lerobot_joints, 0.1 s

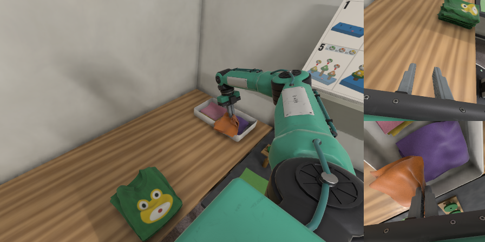R joints 83 69 -107 51 95 -92 1, 470 -756 861, -40 0 -92, -31 -94 13, 3. L joints 90 80 -112 104 146 -50 -88, 515 344 940, 15 -81 -57, -98 -18 1, 30. Torso joints 639. Base. Head -43 40. Camera 117 -59 1440, 56 -52 -65, -68 -73 0
{"right_j1.pos": 82.9, "right_j2.pos": 69.4, "right_j3.pos": -106.6, "right_j4.pos": 51.3, "right_j5.pos": 95.3, "right_j6.pos": -92.3, "right_j7.pos": 0.8, "right_grip.pos": 3, "left_j1.pos": 90.4, "left_j2.pos": 79.8, "left_j3.pos": -111.6, "left_j4.pos": 103.9, "left_j5.pos": 145.8, "left_j6.pos": -49.8, "left_j7.pos": -88.1, "left_grip.pos": 28, "t1.pos": 639.4, "forward.pos": 0.0, "left.pos": 0.0, "turn_left.pos": 0.0, "pan.pos": -42.9, "tilt.pos": 40.1}

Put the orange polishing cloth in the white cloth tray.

{"right_j1.pos": 81.5, "right_j2.pos": 68.4, "right_j3.pos": -106.4, "right_j4.pos": 48.1, "right_j5.pos": 95.5, "right_j6.pos": -91.1, "right_j7.pos": -1.7, "right_grip.pos": 0, "left_j1.pos": 90.4, "left_j2.pos": 79.8, "left_j3.pos": -111.6, "left_j4.pos": 103.9, "left_j5.pos": 145.8, "left_j6.pos": -49.8, "left_j7.pos": -88.1, "left_grip.pos": 28, "t1.pos": 639.4, "forward.pos": 0.0, "left.pos": 0.0, "turn_left.pos": 0.0, "pan.pos": -42.9, "tilt.pos": 40.1}
